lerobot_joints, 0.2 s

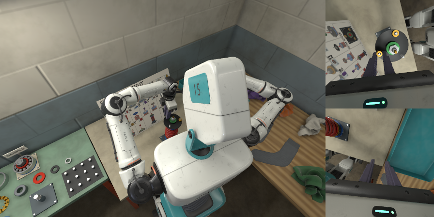R joints 104 76 -91 118 -81 99 22, 372 -349 1027, 0 0 -100, 36 -93 0, 36. L joints 117 2 -108 88 -61 76 -17, 408 -47 1026, 0 0 -100, -100 8 0, 19. Torso joints 388. Base. Camera -102 238 1856, 54 -27 -80, -42 -91 2
{"right_j1.pos": 104.1, "right_j2.pos": 75.7, "right_j3.pos": -91.4, "right_j4.pos": 118.2, "right_j5.pos": -81.1, "right_j6.pos": 99.4, "right_j7.pos": 22.4, "right_grip.pos": 28, "left_j1.pos": 117.4, "left_j2.pos": 2.3, "left_j3.pos": -108.3, "left_j4.pos": 88.4, "left_j5.pos": -61.3, "left_j6.pos": 75.8, "left_j7.pos": -16.8, "left_grip.pos": 15, "t1.pos": 388.3, "forward.pos": 0.0, "left.pos": 0.0, "turn_left.pos": 0.0}

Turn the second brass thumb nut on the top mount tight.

{"right_j1.pos": 104.0, "right_j2.pos": 75.8, "right_j3.pos": -91.4, "right_j4.pos": 118.3, "right_j5.pos": -81.1, "right_j6.pos": 99.4, "right_j7.pos": 22.3, "right_grip.pos": 28, "left_j1.pos": 113.7, "left_j2.pos": 2.5, "left_j3.pos": -104.4, "left_j4.pos": 86.7, "left_j5.pos": -64.9, "left_j6.pos": 79.6, "left_j7.pos": -43.9, "left_grip.pos": 7, "t1.pos": 388.4, "forward.pos": -0.1, "left.pos": 0.1, "turn_left.pos": 0.0}
